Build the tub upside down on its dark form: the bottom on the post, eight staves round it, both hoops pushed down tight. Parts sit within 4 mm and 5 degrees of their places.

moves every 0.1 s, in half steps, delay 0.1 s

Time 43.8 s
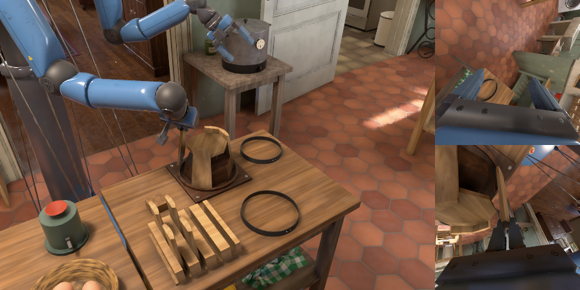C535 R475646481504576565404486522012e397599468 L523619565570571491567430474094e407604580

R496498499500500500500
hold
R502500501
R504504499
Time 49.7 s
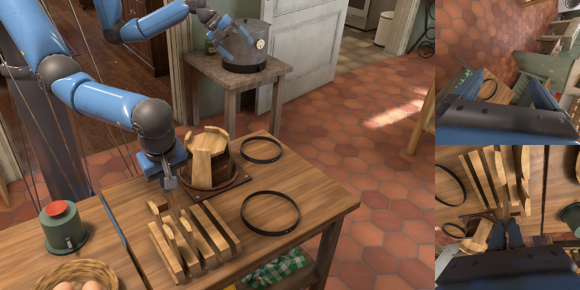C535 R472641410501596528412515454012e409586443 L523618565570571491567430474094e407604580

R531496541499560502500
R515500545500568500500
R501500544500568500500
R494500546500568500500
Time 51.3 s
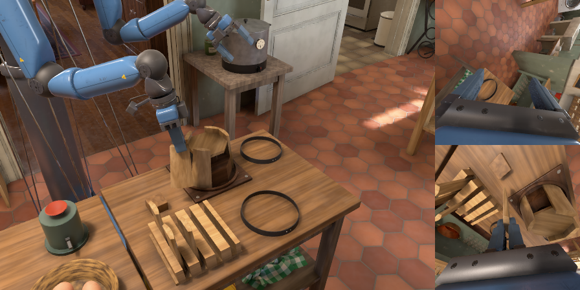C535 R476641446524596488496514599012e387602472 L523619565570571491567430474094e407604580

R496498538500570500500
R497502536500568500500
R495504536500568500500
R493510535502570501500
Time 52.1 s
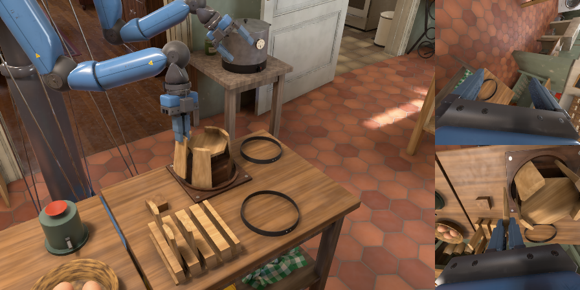C535 R476645461503596472580515559012e394600478 L523619565570571491567430474094e407604580

R510518511
R505508503
R501502502
hold
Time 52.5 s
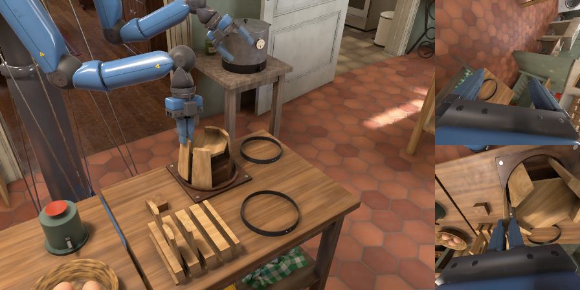C535 R477648463501596472584514553012e397599478 L523619565570571491567430474094e407604580

hold
R502504501
R504510501
R507514504
R509516506
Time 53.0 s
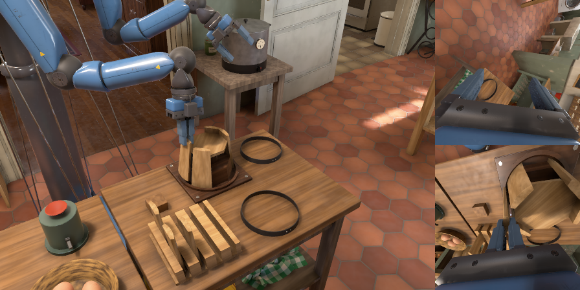C535 R478650464501596472584514553012e397599478 L523619565570571491567430474094e407604580

R507518504
R503518503
R499512502
R498508499500500500510
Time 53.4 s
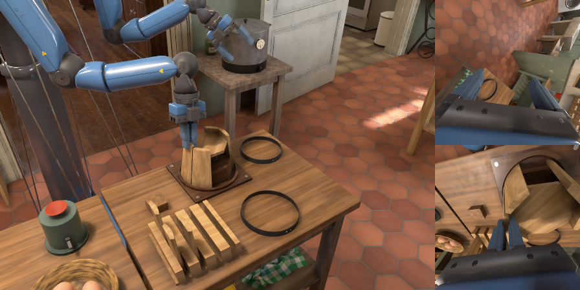C535 R479653465502596472584514553012e399599479 L523619565570571491567430474094e407604580

R500504500
hold
hold
hold
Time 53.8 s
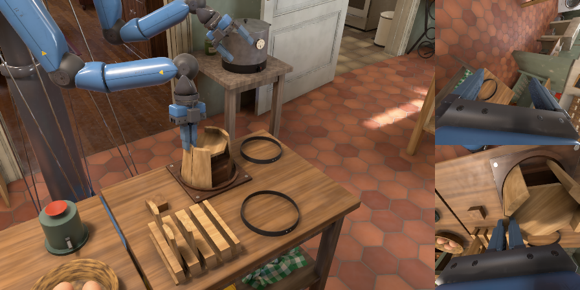C535 R479654465502596472584514553012e399599479 L523618565570571491567430474094e407604580

hold
hold
hold
hold
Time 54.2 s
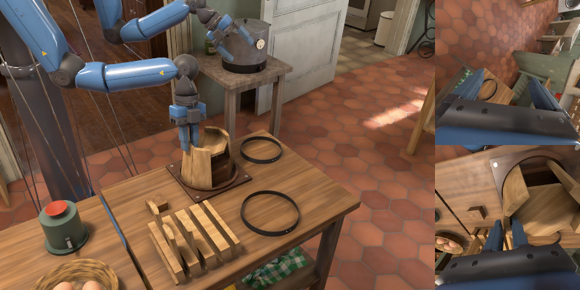C535 R479655465502596472584514553022e399599479 L523619565570571491567430474094e407604580

hold
R501484502
R504468501500500500504
R512456487501500498500
R519456468500500494500
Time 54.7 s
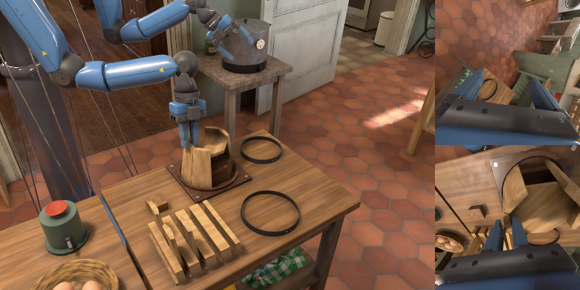C535 R480651465502596472584514553022e399599479 L523619565570571491567430474094e407604580

R527472437500502485500
R532492409499502481500
R529500394497500479500
R525500389495500478500
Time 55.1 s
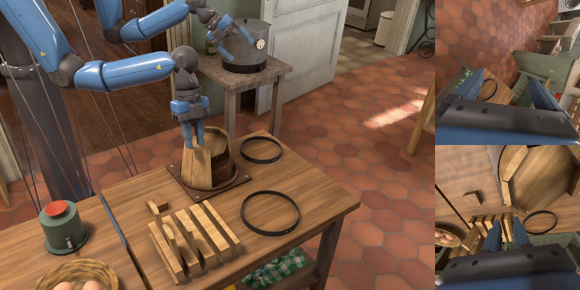C535 R485645452510595472585506552026e400598475 L523619565570571490567430474094e407604580

R517502387493502480500
R511500387491502479500
R504498387489502479500
R498498386487502480500
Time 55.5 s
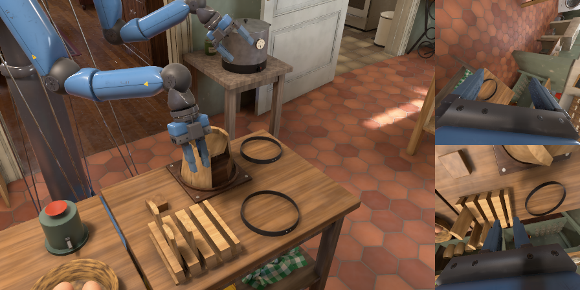C535 R489646427525591468585495552026e398598469 L523619565570571491567430474094e407604580

R490500386484504481500
R483498388484504481500
R476498393484504483500
R474496402485504486500
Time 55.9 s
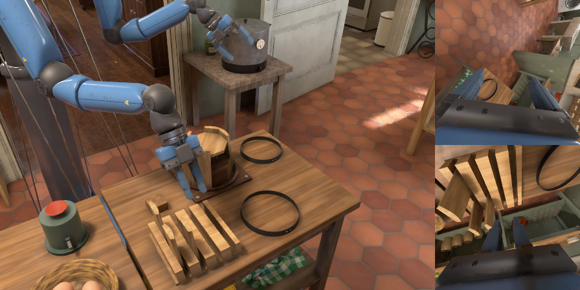C535 R487645403536583458585488551026e395599464 L523619565570571491567430474094e407604580

R481498431488504491500
R488498460493502494500
R494498482
hold
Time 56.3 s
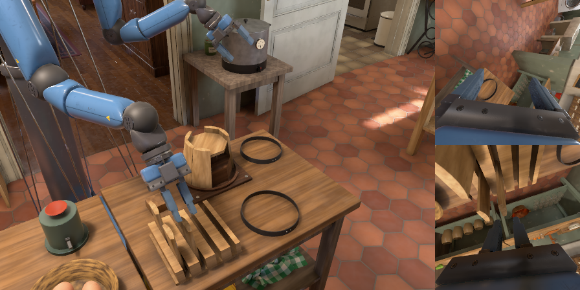C535 R483645387542577451586485550026e393599461 L523618565570571491567430474094e407604580

hold
R501512502498500499500
R503526505
R503536505498500499500
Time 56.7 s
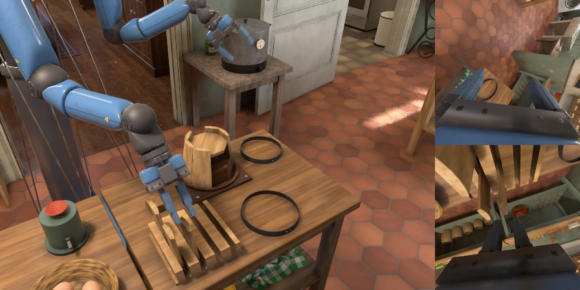C535 R483646386542576450585485550026e393599461 L523619565570571491567430474094e407604580

R505538505
R503526503
R502510501500500500474
hold
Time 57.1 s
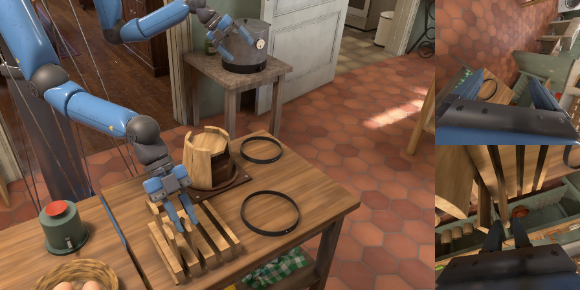C535 R484653387542575450585486550026e393599461 L523619565570571491567430474094e407604580

hold
hold
hold
hold
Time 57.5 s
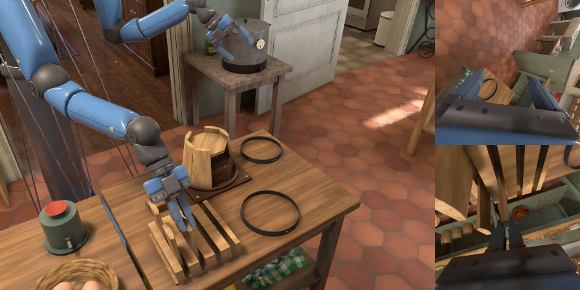C535 R484653387542575450585486550012e393599461 L523619565570571491567430474094e407604580

R498498499
R498484499
R494464498
R493444496
R495434497
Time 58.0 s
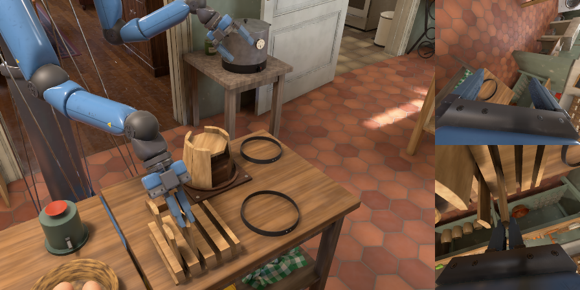C535 R483648387542576450585486550012e393599461 L523619565570571491567430474094e407604580

R514448508500492500500
R533472523500480500500
R531490547500466500500
R516498572499454502500
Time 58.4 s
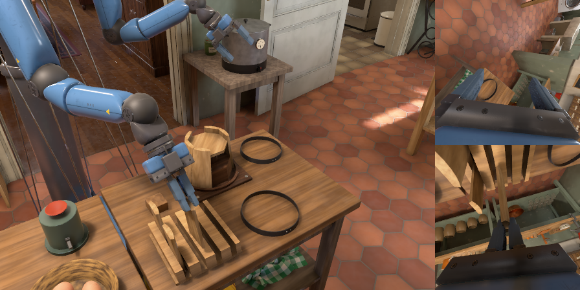C535 R487639390547576454580486559012e393599461 L523618565570571491567430474094e407604580

R491500593498454499500
R469498605500458500500
R459500611500460500500
R459500611500460500500
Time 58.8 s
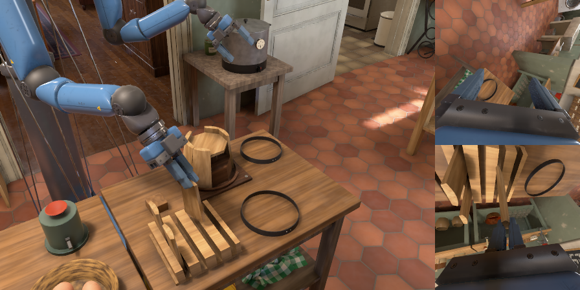C535 R484639411559576472556487582012e384602468 L523619565570571491567430474094e407604580

R461502610502460501500
R463502610502460501500
R461502610500460500500
R461502610500458500500
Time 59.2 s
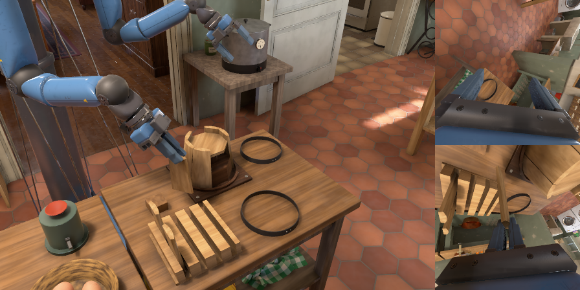C535 R476639435564576490529487595012e370604477 L523619565570571491567430474094e407604580

R459500611502458501500
R461500612502460501500
R469500614500460500500
R481502615502460501500
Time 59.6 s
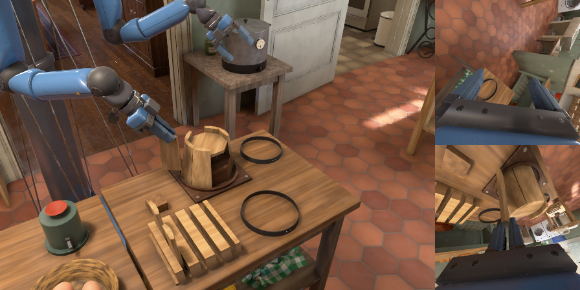C535 R468639460564576510499487599012e357604482 L523618565570571491567430474094e407604580

R497502615502460501500
R515502611502460501500
R536504600502462501500
R554508586500462500500
